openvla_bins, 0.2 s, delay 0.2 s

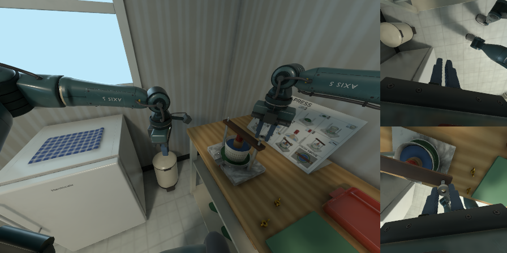R 265 35 465, 0 82 57, 81 34 -48, 23. L -93 93 482, 0 82 57, -1 57 -82, 8. Base. Head 10 34. Camera 1393, 0 -82 -57

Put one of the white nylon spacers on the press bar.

128 131 130 128 128 128 3 128 128 128 128 128 128 21 128 128 128 128 128
